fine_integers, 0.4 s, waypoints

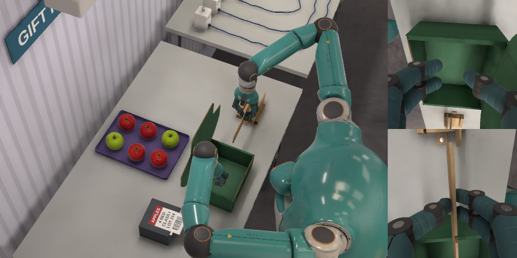R 321 -360 152, -6 1 -100, -98 17 6, 0, tips 0 -8 145, 12 8 147, -12 8 147. L 376 -42 173, -11 -24 -96, 98 -19 -6, 24, tips 0 21 145, 12 -20 147, -12 -20 147. Base. Camera 261 933 1763, 11 -59 -80, -97 -24 4
32051,-36011,15196,19925,-23732,-695,0,0,-752,14518,1152,777,14650,-1151,779,14652,37612,-4199,17275,23057,19169,-3623,2353,0,2113,14525,1151,-1950,14652,-1152,-1950,14651,0,0,0

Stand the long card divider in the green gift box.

34765,-20513,14766,19794,-23780,-781,0,0,365,13953,1152,61,14341,-1152,59,14341,37680,-4168,17244,23055,19168,-3635,2382,0,2184,14480,1151,-2001,14628,-1152,-2001,14628,2,-5,-3
